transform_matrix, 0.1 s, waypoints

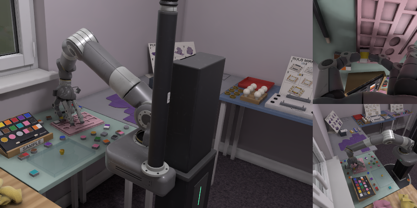R 685 -94 30, -5 18 -98, -100 7 6, 19, tips 0 -23 158, 30 118 162, 0 19 160, -30 117 162. Base. Camera -504 877 756, 50 -78 -39, -83 -56 7
matrix: -0.082 -0.996 -0.045 0.685 -0.981 0.073 0.177 -0.094 -0.173 0.059 -0.983 0.030; gripper: 0.019; thumb: 0.000 -0.023 0.158; index: 0.030 0.118 0.162; middle: 0.000 0.019 0.160; ring: -0.030 0.117 0.162
base: 0.000 0.000 0.000

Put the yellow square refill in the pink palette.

matrix: -0.082 -0.996 -0.044 0.684 -0.981 0.073 0.177 -0.095 -0.173 0.058 -0.983 0.025; gripper: 0.016; thumb: 0.000 -0.022 0.157; middle: 0.000 0.017 0.159; ring: -0.030 0.118 0.162
